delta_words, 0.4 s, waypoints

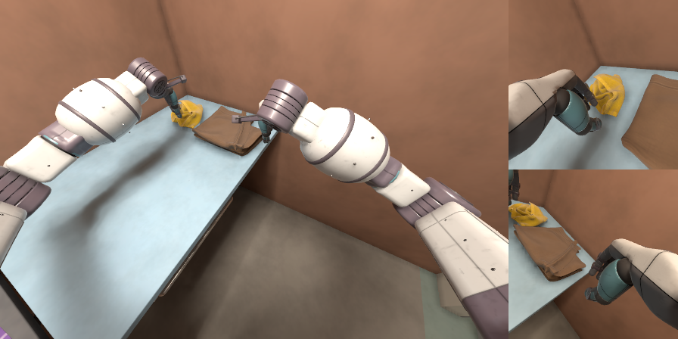R 42 370 498, 1 97 24, 4 -24 97, 31, tips 22 32 154, 30 84 155, 6 83 155. L -355 413 723, 6 98 18, 46 13 -88, 30, tips 21 -33 153, 30 -84 155, 6 -83 155. Base. Head 3 49. Camera 1405, 0 75 66, 100 0 0

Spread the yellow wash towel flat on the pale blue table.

R right 118 up 20 near 33 tipnear 4 ccw 9 close 1t500500500i500500500m500500500 L left 5 down 45 away 58 tipnear 3 ccw 26 tipright 8 close 1t500500500i500500500m500500500 B500500500
